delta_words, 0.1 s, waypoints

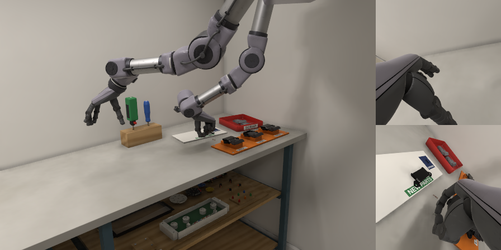R 64 463 1324, 7 100 -6, 72 -1 69, 0, tips 15 39 108, 21 52 109, 5 43 68, -11 40 59, -27 38 54. L -310 302 1079, 0 100 0, 98 0 -19, 96, tips 15 12 123, 26 -105 124, 5 -106 125, -16 -106 122, -40 -102 103. Base. Camera 1298, -1 29 96, 100 3 0

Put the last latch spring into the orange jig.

R right 60 up 20 away 10 cw 4 tipleft 4t501503498i500497498m500500497r500501498l500501499 L right 1 down 1 B500500500
